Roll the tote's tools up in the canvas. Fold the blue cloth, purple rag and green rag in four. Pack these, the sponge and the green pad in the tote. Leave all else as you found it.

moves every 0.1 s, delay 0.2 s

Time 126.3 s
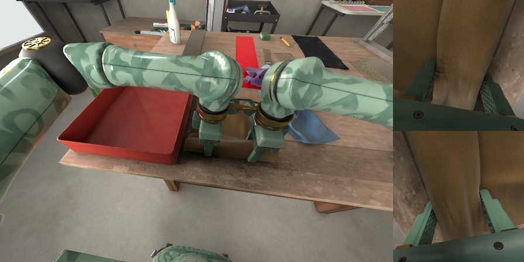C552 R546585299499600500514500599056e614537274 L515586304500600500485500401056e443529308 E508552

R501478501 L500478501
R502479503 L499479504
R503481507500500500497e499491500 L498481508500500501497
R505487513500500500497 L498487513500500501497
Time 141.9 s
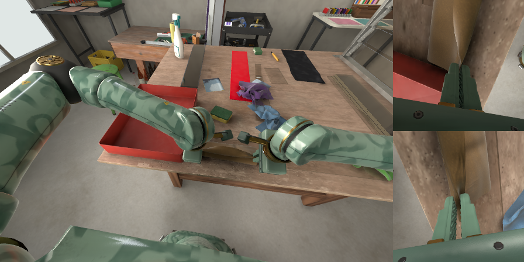C552 R557603301504595532514467594008e625552266 L505604308504595532486532406003e435538312 E508552

R499513496 L499513496
R500513497 L499514497
R500513498 L499513498
R500511499 L500511499
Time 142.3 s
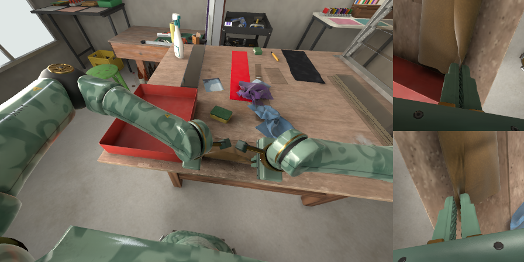C552 R557609299505594534513465593008e624557264 L505610306504594534487534407003e436543312 E508552

R499508499 L500508499
R500504499 Le498507499
R500501499
hold
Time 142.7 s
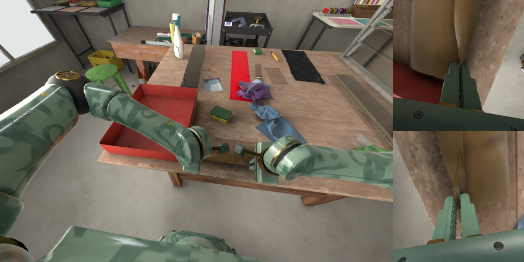C552 R557613299505594534513465593008e624560263 L505614306504594534487534407003e436546311 E508552

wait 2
R499500498 L500500499
R499500497499500501500 L500500498499500500500
R499501495498500501500 L500501497498500500500
R500501494497500501500 L500501497497500500500
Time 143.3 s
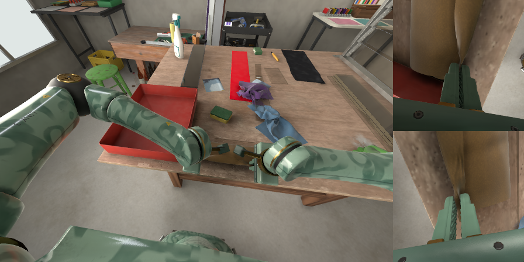C552 R556613298505594534513466593008e624560263 L505614306504594533486534407003e436547311 E508552

R499501493497500500500 L499501496497500500500
R499501493497500500500 L499501495497500500500
R499501493497500500500 L499502495497500500500
R499501493497500501500 L500502496497500500500
